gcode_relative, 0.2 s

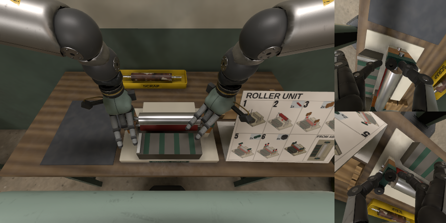R 389 -163 135, -1 -1 -100, -60 80 0, 34, tips 0 -27 145, 23 96 134, 0 25 146, -23 97 134. L 387 147 137, 0 1 -100, 97 22 0, 36, tips 0 28 145, 23 -100 132, 0 -26 147, -23 -100 131. Base. Head 0 55. Camera 126 0 558, 57 0 -82, 0 -100 0

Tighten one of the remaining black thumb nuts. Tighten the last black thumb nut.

T1 G91 G1 X0.0 Y0.0 Z0.0 A0.2 B0.0 C23.7 S35.5
T1 M100 (index) 0.0 0.9 -0.7
T1 M100 (ring) 0.0 1.0 -0.9
T2 G91 G1 X0.2 Y-0.4 Z0.1 A0.0 B0.0 C23.7 S36.5
T2 M100 (index) 0.0 -1.3 -1.0
